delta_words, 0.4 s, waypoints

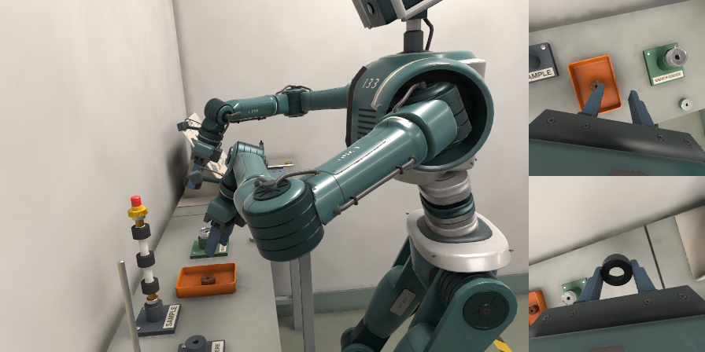R -222 307 1116, -43 90 -1, 5 3 100, 48. L -129 366 813, -39 91 18, 41 0 91, 44. Base. Camera 441, -2 26 96, 100 8 0

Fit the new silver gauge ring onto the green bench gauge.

R up 1 close 10 L right 82 away 142 cw 21 open 7 B500500500
